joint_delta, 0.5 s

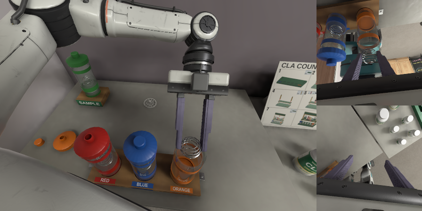R joints 114 67 -85 114 110 -110 82, 368 -308 276, 1 0 -100, -50 -86 -1, 100. L joints 104 18 -104 87 149 -90 78, 306 7 214, -68 -19 -71, 26 -97 0, 46. Torso joints 392. Base. Head 21 48. Camera 144 28 509, 63 24 -74, 36 -93 0

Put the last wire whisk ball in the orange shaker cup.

L489498517504489499514515
